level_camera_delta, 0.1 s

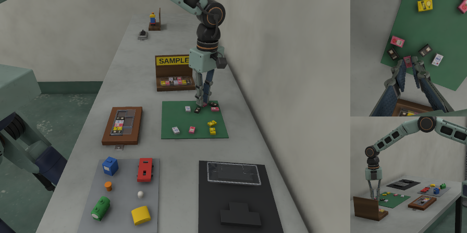R 98 443 694, 0 100 0, -77 0 -64, 15. Camera 1272, 0 60 80, 100 0 0

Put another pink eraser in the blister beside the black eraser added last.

R500500500500500500497
